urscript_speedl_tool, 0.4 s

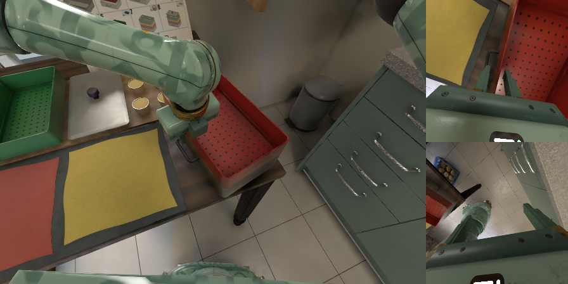R 443 130 244, 0 100 0, 100 0 -4, 110. L -56 373 264, -10 98 18, 84 -1 55, 30. Base. Head 2 57. Camera 1247, 0 84 55, 100 0 0

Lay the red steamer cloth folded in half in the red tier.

speedl(in_tool([0.000, 0.000, 0.000, 0.00, 0.00, 0.00]), a=5) # right
rq_move(0) # right
speedl(in_tool([0.010, 0.001, -0.048, 0.00, 0.01, 0.00]), a=5) # left
rq_move(175) # left
set_base([0.000, 0.000, 0.000])
set_head([0.00, 0.00])
